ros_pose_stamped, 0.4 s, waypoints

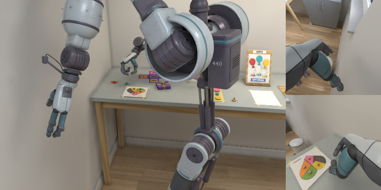R 694 -328 89, -36 25 -90, 56 83 0, 6, tips 24 39 133, 26 77 135, 9 54 93. L 365 513 272, 58 18 -80, 75 -51 42, 119, tips 21 14 152, 30 -130 154, 6 -130 154. Base. Camera -440 938 788, 56 -69 -45, -79 -62 -2
right_pose: {position: {x: 0.6941, y: -0.3278, z: 0.0888}, orientation: {x: -0.288, y: -0.931, z: -0.066, w: 0.216}}
right_gripper: {position: 0.0061}
right_thumb: {thumb_x: 0.0243, thumb_y: 0.0394, thumb_z: 0.1328}
right_index: {index_x: 0.0263, index_y: 0.0775, index_z: 0.1355}
right_middle: {middle_x: 0.0089, middle_y: 0.0543, middle_z: 0.0925}
left_pose: {position: {x: 0.3647, y: 0.5126, z: 0.2721}, orientation: {x: 0.812, y: 0.488, z: 0.310, w: 0.074}}
left_gripper: {position: 0.1190}
left_thumb: {thumb_x: 0.0214, thumb_y: 0.0135, thumb_z: 0.1519}
left_index: {index_x: 0.0299, index_y: -0.1296, index_z: 0.1536}
left_middle: {middle_x: 0.0058, middle_y: -0.1301, middle_z: 0.1545}
base: {forward: 0.0000, left: 0.0000, turn_left: 0.000}

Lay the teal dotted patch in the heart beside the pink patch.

right_pose: {position: {x: 0.7881, y: -0.4026, z: 0.0527}, orientation: {x: -0.447, y: -0.867, z: -0.099, w: 0.195}}
right_gripper: {position: 0.0062}
right_thumb: {thumb_x: 0.0242, thumb_y: 0.0393, thumb_z: 0.1328}
right_index: {index_x: 0.0258, index_y: 0.0780, index_z: 0.1358}
right_middle: {middle_x: 0.0089, middle_y: 0.0544, middle_z: 0.0922}
left_pose: {position: {x: 0.3647, y: 0.5126, z: 0.2720}, orientation: {x: 0.812, y: 0.488, z: 0.310, w: 0.074}}
base: {forward: -0.0001, left: 0.0000, turn_left: 0.000}
